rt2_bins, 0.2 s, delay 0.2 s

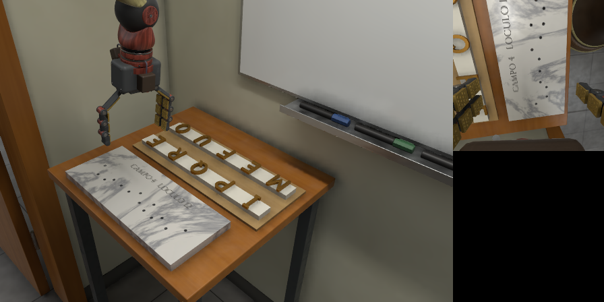R 589 -41 158, -7 9 -99, -95 30 10, 132. Camera 17 -576 633, 73 38 -56, 48 -88 2

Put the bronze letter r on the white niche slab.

0 135 133 130 123 126 131 0
